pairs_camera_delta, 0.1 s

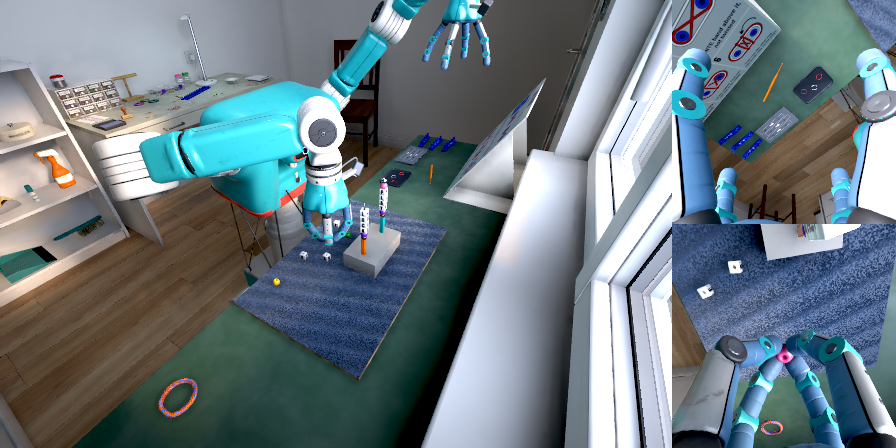R -14 22 590, 5 80 60, 5 60 -80, 9, tips 0 -11 123, 12 0 123, 0 11 123, -11 0 123. L 288 -401 753, 5 80 60, -57 52 -64, 126, tips 0 73 123, 73 0 123, 0 -73 123, -73 0 123. Base. Camera 514, -5 -80 -60

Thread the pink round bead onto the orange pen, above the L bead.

R: position x=+23 y=-38 z=-8 rotation rx=-0.3 ry=-6.4 rz=-4.8 grip=-9 thumb thumb_x=+0 thumb_y=+7 thumb_z=-4 index index_x=-11 index_y=+0 index_z=-6 middle middle_x=+0 middle_y=-12 middle_z=-6 ring ring_x=+12 ring_y=+0 ring_z=-6 | L: position x=+0 y=+0 z=+0 | base forward=+0 left=+0 turn_left=+0.0
